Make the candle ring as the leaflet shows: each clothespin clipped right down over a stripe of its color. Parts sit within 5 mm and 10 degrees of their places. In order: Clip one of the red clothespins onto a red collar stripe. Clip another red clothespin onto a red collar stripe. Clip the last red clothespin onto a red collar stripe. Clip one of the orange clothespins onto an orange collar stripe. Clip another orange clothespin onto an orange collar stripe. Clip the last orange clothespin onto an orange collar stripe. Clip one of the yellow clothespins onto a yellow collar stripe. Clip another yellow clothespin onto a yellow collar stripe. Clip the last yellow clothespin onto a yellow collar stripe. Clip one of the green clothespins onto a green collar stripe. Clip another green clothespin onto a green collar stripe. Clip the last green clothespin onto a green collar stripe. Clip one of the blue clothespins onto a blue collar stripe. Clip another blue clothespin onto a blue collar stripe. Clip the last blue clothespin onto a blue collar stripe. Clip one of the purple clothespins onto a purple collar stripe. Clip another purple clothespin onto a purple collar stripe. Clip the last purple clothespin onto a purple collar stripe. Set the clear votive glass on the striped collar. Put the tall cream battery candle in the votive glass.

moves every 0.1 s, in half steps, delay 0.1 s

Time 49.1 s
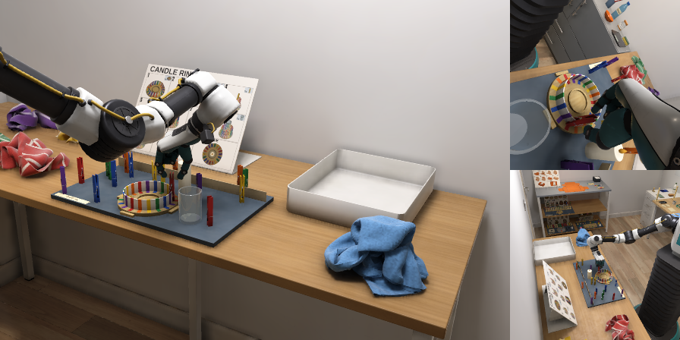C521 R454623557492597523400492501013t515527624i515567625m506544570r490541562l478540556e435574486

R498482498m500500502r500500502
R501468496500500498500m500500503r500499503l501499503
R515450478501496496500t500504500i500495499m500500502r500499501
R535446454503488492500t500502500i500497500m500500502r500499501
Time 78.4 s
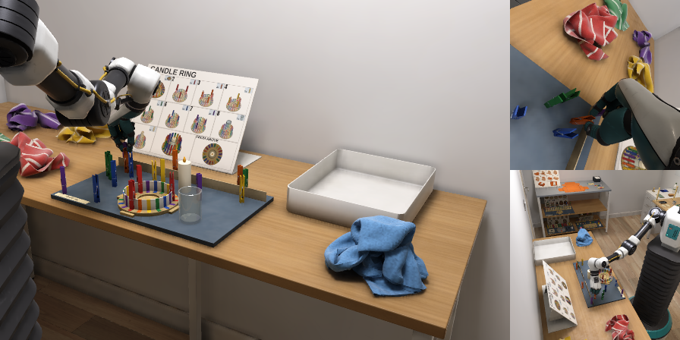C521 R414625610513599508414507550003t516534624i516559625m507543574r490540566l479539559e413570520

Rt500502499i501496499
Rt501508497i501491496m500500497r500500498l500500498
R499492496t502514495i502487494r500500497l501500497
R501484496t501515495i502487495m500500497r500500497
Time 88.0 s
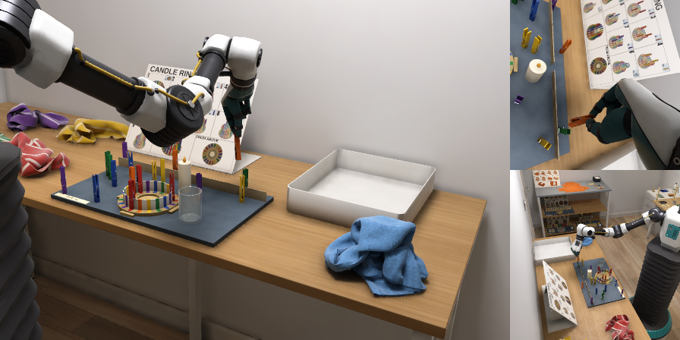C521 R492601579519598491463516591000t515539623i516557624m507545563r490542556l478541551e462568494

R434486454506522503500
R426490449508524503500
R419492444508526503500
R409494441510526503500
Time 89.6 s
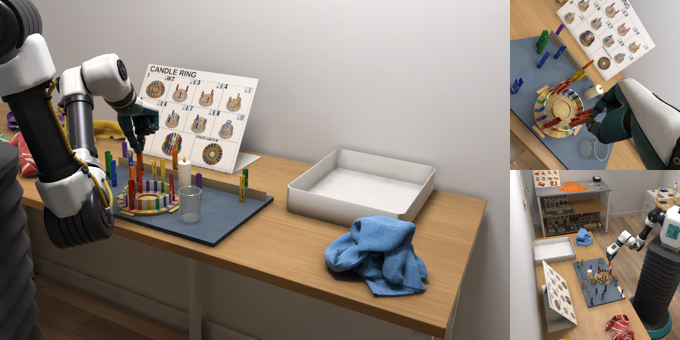C521 R437602543515599503522494597000t516539623i516556624m507545562r490542556l478541551e428604456

hold
hold
hold
hold
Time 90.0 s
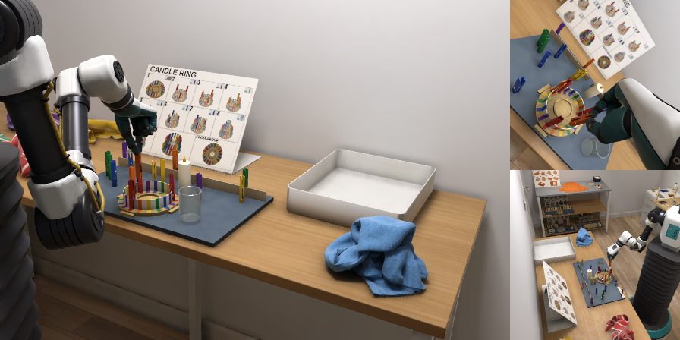C521 R436602542515599502523494597000t516540623i516556624m507545562r490542556l478541551e424605456

R496498501
R495500503
hold
hold
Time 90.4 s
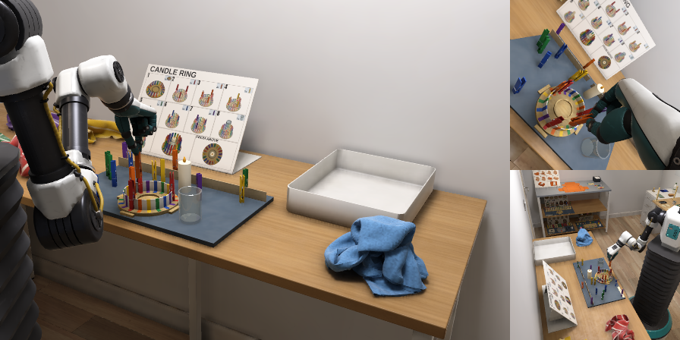C521 R436602542515599502523494597000t516540623i516556624m507545562r490542556l478541551e423605457

hold
Rt502511496i502488495r500501500
Rt502512496i502487495
hold
hold
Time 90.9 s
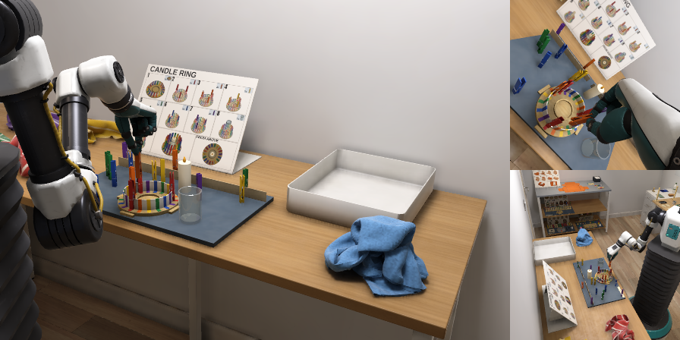C521 R436602542515599502523494597000t516540623i516555624m507545562r490543556l478541551e423605457

hold
R500520500495494503500
R500542498491490505500
R503560496491490505500
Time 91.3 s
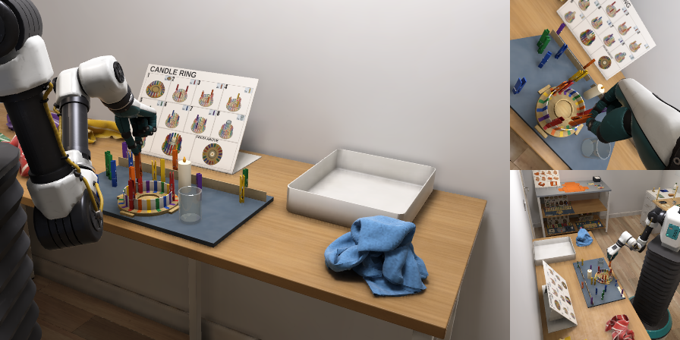C521 R436603543514599502522495597000t516541623i516555624m507545562r490543556l478541551e424605456

R501558496495492503500
R498544498
R496530499
R496520501
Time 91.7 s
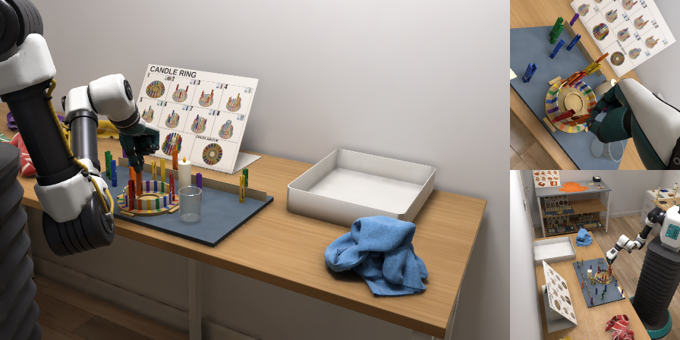C521 R437614542512599498517500599000t516541623i516555624m507545562r490543556l478541551e429604449

R498520502
R498532502
R498540500
R498532500
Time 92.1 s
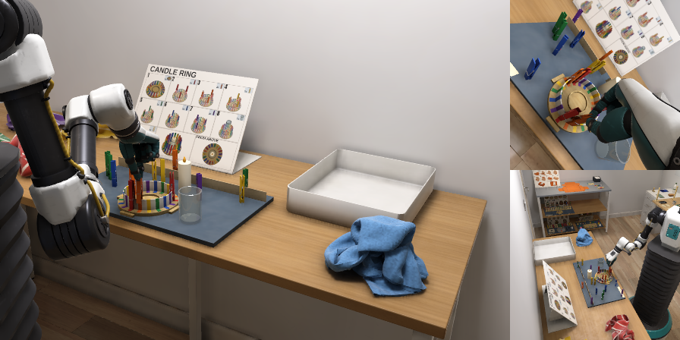C521 R436620542512599498517500599000t516541623i516555624m507545562r490543556l478541551e427604446

hold
hold
hold
Rt501508497i502491496
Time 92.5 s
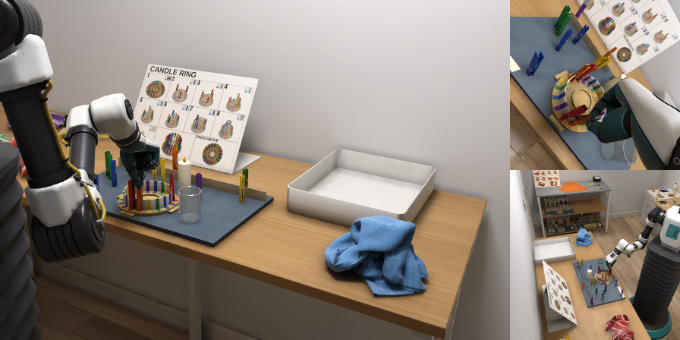C521 R437623542512599499517499599000t516541623i516555624m507545562r490543556l478541551e427604445

Rt500502499i500497499
Rt500499500i500501500
Rt500498500i499502500
Rt500495500i500504500m500500501
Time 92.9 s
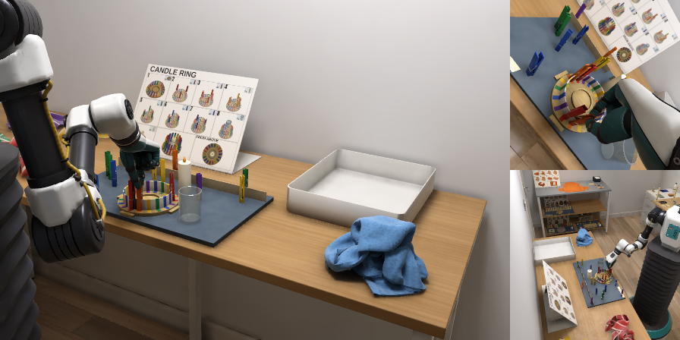C521 R437623542512599499517499599000t516538623i516558625m507545562r490543556l478541551e427604445

Rt500491500i500507500m500500502r500498504l501498503
Rt499490501i499509501m500499507r500499504l500498505
Rt499494501i499505501m500499504r500498507l500499504
R496496499m499499507l500500502
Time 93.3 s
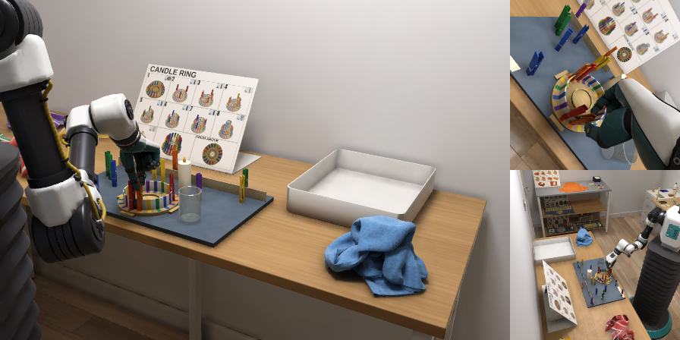C521 R437623542512599498517500599010t515530623i516565625m507545565r490541559l479540554e427604445

R496484501i500499500r500499505l500500502
R497470504t500502500m500500506l501499504
R501452520500502500500t501507499i501494499m500500502r500500501
R506446541499506504500t501500500i500499500m500500502r500500501
